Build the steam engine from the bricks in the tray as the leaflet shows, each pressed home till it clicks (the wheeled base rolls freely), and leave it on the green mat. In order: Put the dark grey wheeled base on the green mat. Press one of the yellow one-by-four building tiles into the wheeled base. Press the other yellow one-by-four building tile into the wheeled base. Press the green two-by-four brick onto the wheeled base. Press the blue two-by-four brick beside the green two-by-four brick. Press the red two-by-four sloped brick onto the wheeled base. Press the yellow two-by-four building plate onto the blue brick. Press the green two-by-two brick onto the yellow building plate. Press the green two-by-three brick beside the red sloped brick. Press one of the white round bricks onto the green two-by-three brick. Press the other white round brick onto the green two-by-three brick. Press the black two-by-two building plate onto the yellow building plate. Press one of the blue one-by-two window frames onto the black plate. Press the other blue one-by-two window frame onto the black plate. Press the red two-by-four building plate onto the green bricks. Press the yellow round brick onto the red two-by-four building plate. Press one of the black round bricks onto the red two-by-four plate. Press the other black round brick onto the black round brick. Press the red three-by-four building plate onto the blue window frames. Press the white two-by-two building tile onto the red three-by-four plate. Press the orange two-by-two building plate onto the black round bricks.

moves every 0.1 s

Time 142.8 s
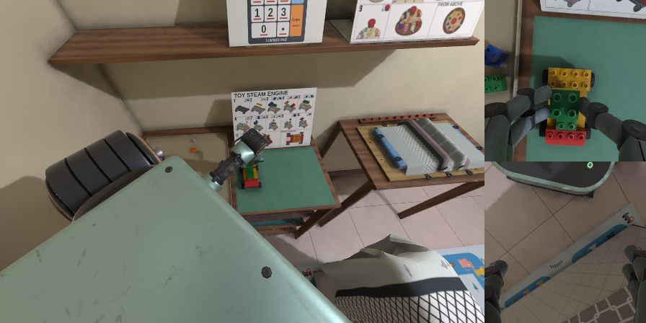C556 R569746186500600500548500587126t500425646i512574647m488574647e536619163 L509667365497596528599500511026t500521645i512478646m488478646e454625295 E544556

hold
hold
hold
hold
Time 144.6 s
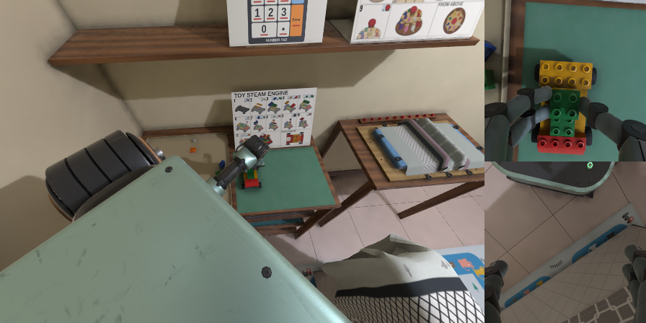C556 R570746186500600500548500587126t500425646i512574647m488574647e536619163 L511674364496596527599501511026t500521645i512478646m488478646e457626292 E544556

L499503500
L499504500
L499505500
L499507500
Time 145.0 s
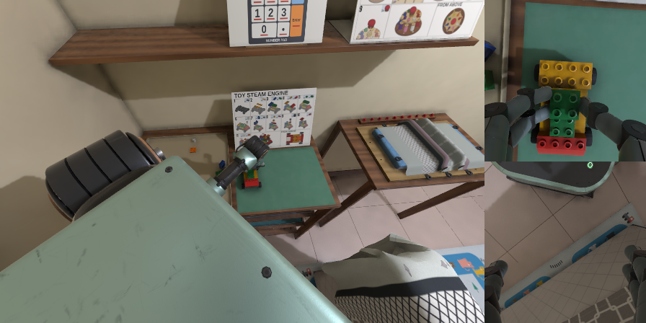C556 R570746186500600500548500587126t500425646i512574647m488574647e536619163 L511675364496596527599501511026t500521645i512479645m488479646e457626293 E544556

L499508500
L499509499
L499511499
Lt500474488i500520493m500520493
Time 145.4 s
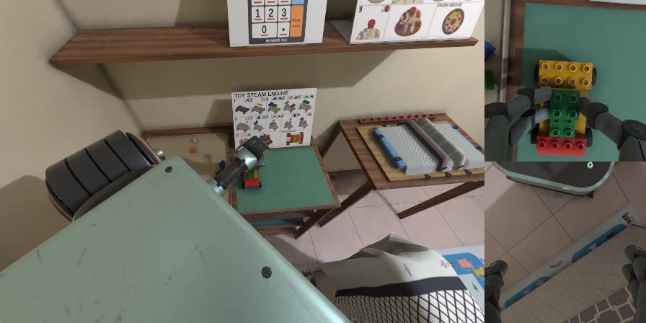C556 R570746187500600500548500587126t500425646i512574647m488574647e536619164 L511675365496596528599501511025t500521645i512479645m488479646e458626293 E544556

hold
hold
hold
L499504499499500500500
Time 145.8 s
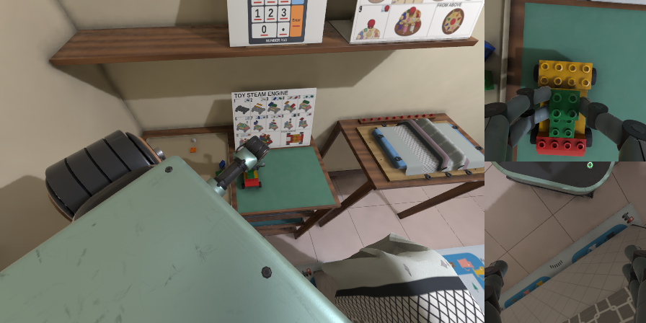C556 R570746187500600500548500587126t500425646i512574647m488574647e536619164 L511675365496596528599501511025t500521644i512478645m488478645e458626293 E544556

L499499499500500500500
L499497500
L499496500
hold
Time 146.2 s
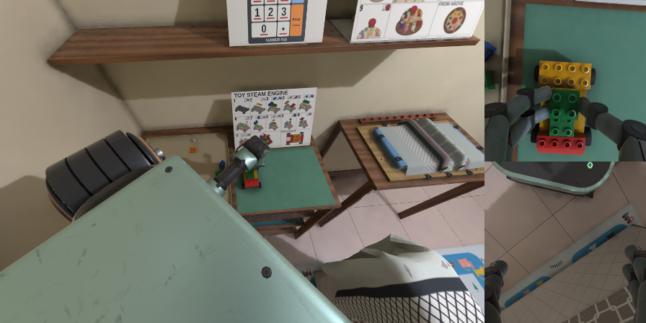C556 R569745186500600500548500587126t500425646i512574647m488574647e536619162 L511674363496596528599501511026t500520644i512478646m488478646e457626291 E544556

hold
hold
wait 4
L499499500
hold
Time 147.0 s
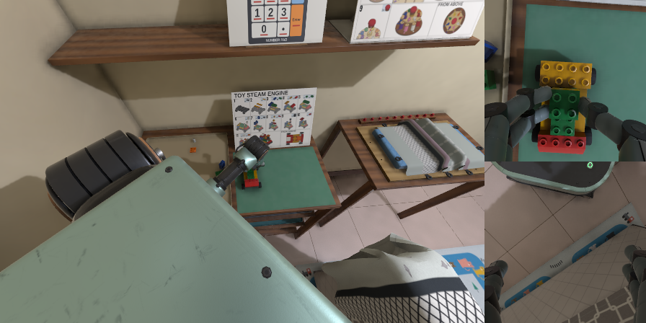C556 R570746186500600500548500587126t500425646i512574647m488574647e536619163 L511674364496596528599501511026t500520644i512478646m488478646e457626291 E544556

hold
L500500500
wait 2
L500500500499500500500
hold
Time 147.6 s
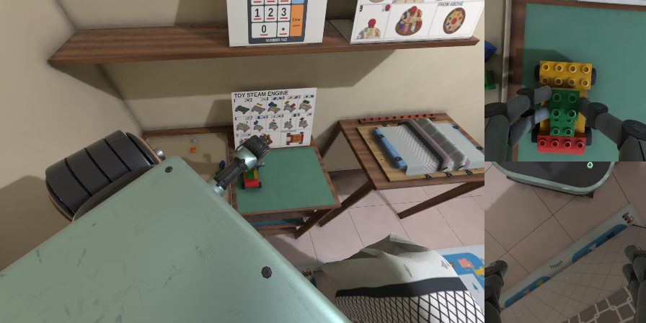C556 R570746186500600500548500587126t500425646i512574647m488574647e536619163 L511674364496596527599501511026t500520644i512478646m488478646e457626292 E544556

L499501500
L500503499
L500504499
L500503499
